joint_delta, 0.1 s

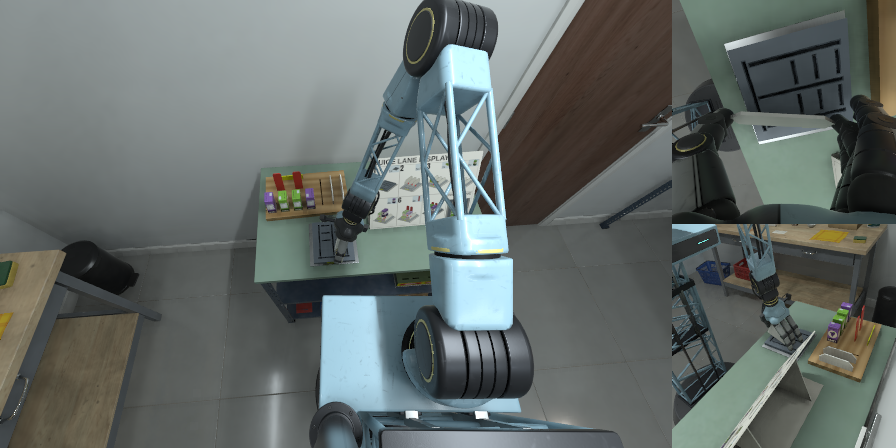R joints -1 60 18 127 35 -10 -13, 494 185 73, 2 17 -99, 98 -20 -1, 133, tips 0 -81 176, 30 95 176, 0 75 179, -30 94 176. Torso joints 796. Base. Camera 6 204 1069, 49 0 -87, 1 -100 0

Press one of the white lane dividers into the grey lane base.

R578524552502433486489485t500515503i500501500m500477502r500500500 B500500500
